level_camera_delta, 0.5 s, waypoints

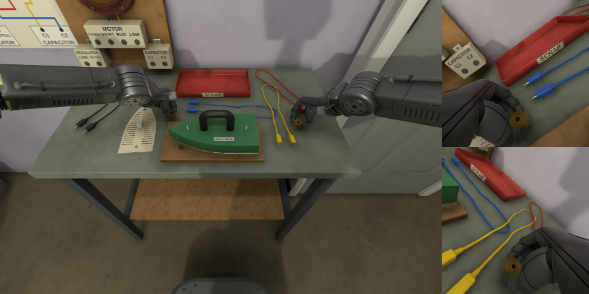R 227 439 431, -15 99 -2, -26 -2 97, 21, tips 13 22 105, 20 54 106, 5 56 105, -8 35 48, -18 35 44. L -152 438 471, 16 99 2, 0 2 -100, 21, tips 12 -22 104, 20 -55 106, 5 -56 105, -9 -36 48, -18 -35 44. Base. Head 0 52. Camera 453, 0 79 61, 100 0 0

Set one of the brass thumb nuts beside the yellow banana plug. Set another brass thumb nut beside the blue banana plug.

R500501500500500500507t500497500i500504500m500504500r500500500l501499500 L500499500500500500507t500503500i500496500m500496500r500501500l500501500 B500500500 E499499
